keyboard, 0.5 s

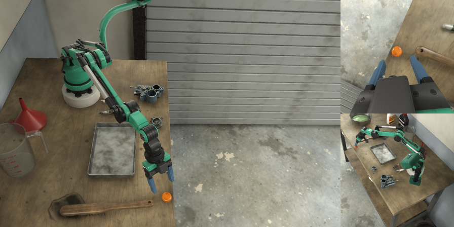R 23 787 445, 25 92 -32, -79 0 -61, 55. Camera 852, 4 73 68, 100 -6 0

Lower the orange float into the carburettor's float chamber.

> d3 f9 s7 i4 e6 l3 x4
